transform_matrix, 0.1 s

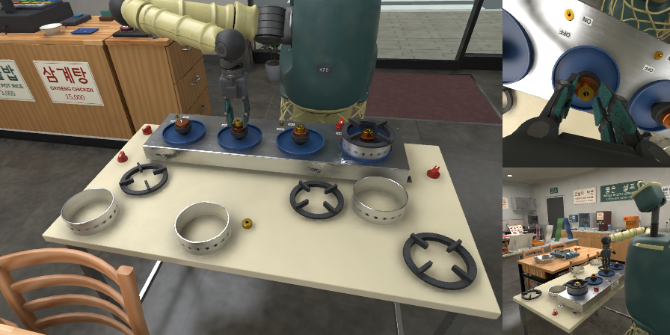R 504 -249 148, -1 0 -100, -8 100 0, 37. Base. Camera 1365 29 665, -75 -22 -62, -23 97 -6
matrix: -0.997 -0.077 -0.014 0.504 -0.077 0.997 0.000 -0.249 0.014 0.001 -1.000 0.148; gripper: 0.037
base: 0.000 0.000 0.000

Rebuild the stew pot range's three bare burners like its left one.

matrix: -0.867 -0.499 -0.013 0.504 -0.499 0.867 -0.005 -0.248 0.014 0.002 -1.000 0.148
